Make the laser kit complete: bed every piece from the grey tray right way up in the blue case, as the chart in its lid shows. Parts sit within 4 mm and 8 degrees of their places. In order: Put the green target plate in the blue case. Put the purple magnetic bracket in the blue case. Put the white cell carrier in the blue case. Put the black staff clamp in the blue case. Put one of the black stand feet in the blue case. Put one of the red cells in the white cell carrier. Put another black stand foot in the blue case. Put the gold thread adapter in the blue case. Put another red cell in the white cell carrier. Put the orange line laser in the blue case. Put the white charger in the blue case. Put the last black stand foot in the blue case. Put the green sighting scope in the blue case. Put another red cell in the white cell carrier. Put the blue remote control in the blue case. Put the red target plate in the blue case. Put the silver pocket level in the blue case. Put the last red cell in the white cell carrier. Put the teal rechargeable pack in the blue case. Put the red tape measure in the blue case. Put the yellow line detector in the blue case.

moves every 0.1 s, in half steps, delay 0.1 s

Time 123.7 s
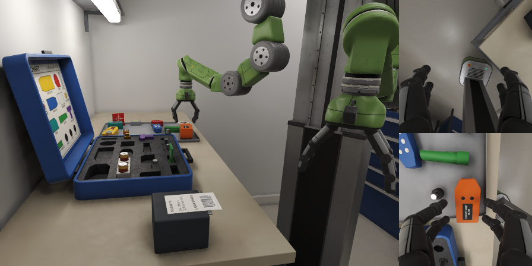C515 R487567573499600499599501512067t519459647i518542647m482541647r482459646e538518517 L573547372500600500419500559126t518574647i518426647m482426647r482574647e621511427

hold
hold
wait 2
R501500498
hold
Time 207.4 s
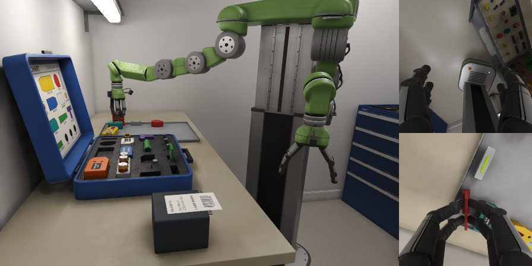C515 R391574623500600501563501422000t518494647i518510647m482508646r482493646e463509593 L586577443500600500407500537126t518574647i518426647m482426647r482574647e618542508

R504494499r500515493
R504486499
R503472499
R503452497
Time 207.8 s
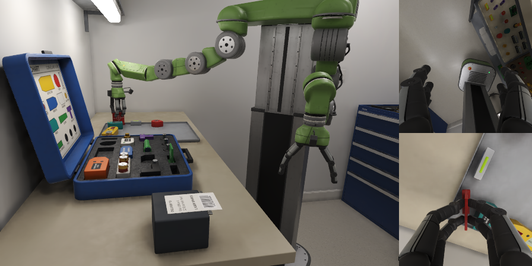C515 R391571623500600501563501422000t518494647i518510647m482508646r482493646e463509593 L586577443500600500407500537126t518574647i518426647m482426647r482574647e618542508

R506436489
R508434467498494499500
R511440440498490499500
R514458407500486500500
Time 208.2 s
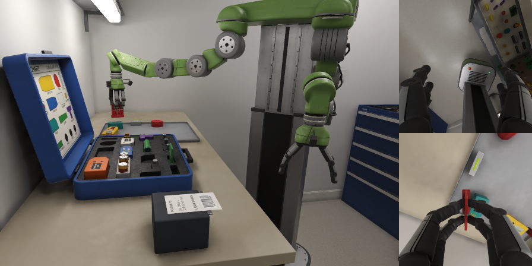C515 R392558616499600500566501425000t518494647i518510647m482508646r482493646e464509589 L586577443500600500407500537126t518574647i518426647m482426647r482574647e618542508

R519474382501482498500
R524482368499480497500
R528486363499480497500
R534488365499480497500
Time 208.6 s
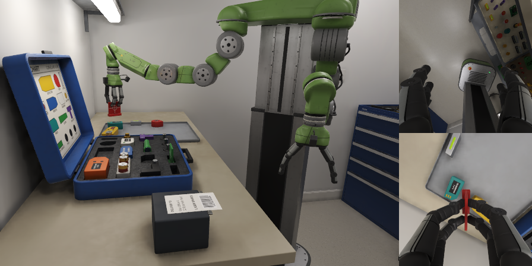C515 R396554589498600501576502435000t518494647i518510647m482508646r482493646e469515574 L586577443500600500407500537126t518574647i518426647m482426647r482574647e618542508

R537488367499478497500
R541488368499478497500
R546488368499480497500
R549488369499480497500
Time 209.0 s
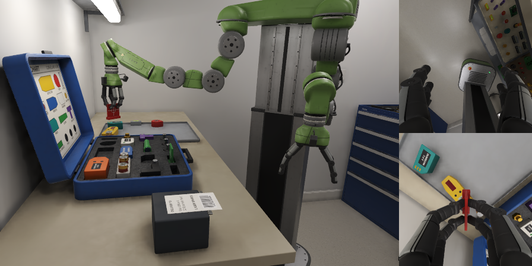C515 R404551560498600501585502447000t518494647i518510647m482508646r482493646e478516561 L586577443500600500407500537126t518574647i518426647m482426647r482574647e618541508

R553490370499478497500
R557490372499478497500
R560488375499480497500
R566488377499480497500
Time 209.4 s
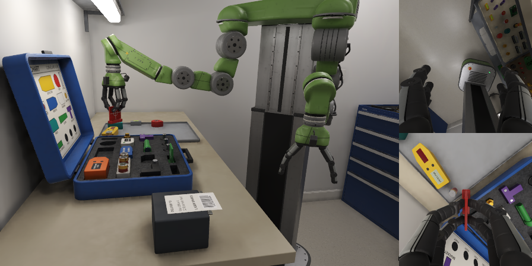C515 R416549532499600501592501461000t518494647i518510647m482508646r482493646e486515549 L586577443500600500407500537126t518574647i518426647m482426647r482574647e618541508

R570488376499478497500
R573488380498478499500
R576490383498478499500
R580490384499478497500
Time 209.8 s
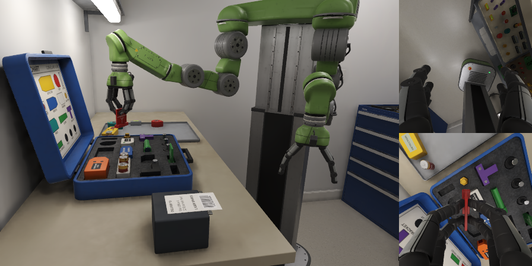C515 R431546505498600500597502477000t518494647i518510647m482508646r482493646e495513540 L586577443500600500407500537126t518574647i518426647m482426647r482574647e618541508

R583488387499480497500
R586488391498480499500
R588488391498478499500
R590488396499478497500
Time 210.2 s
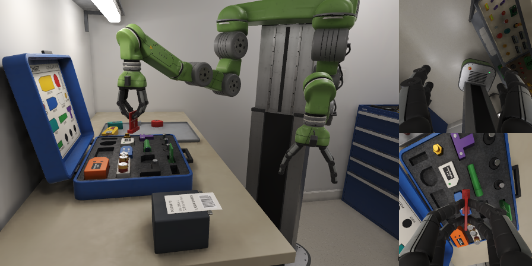C515 R449544481499600500600501492000t518494647i518510647m482508646r482493646e502510530 L586577443500600500407500537126t518574647i518426647m482426647r482574647e618541508

R593490400499478497500
R597492403498478499500
R600494406498478499500
R596502416498478499500
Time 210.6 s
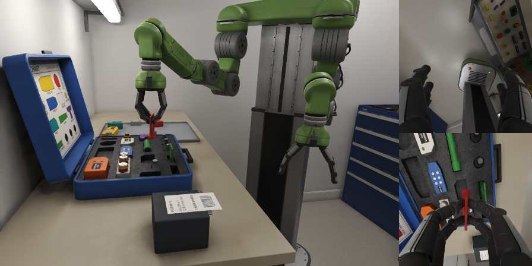C515 R470543459499600500600501509000t518494647i518510647m482508646r482493646e509508519 L586577443500600500407500537126t518574647i518426647m482426647r482574647e618541508

R587512425498480499500
R566528445498486499500
R544542465498490499500
R523554485
